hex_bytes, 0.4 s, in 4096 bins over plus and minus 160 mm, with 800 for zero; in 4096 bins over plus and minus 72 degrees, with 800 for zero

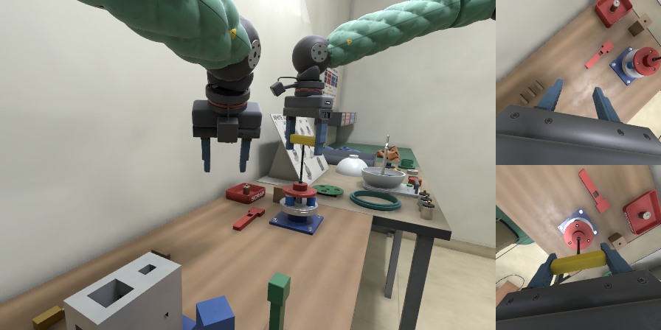R 138 89 623, -1 100 0, -60 0 80, 79. L -39 107 482, -5 91 42, 99 0 12, 56. Camera 283, 1 22 98, 100 -4 0

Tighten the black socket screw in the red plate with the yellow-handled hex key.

7F07FF7F780980A31C5EA80780E8008008008007D8
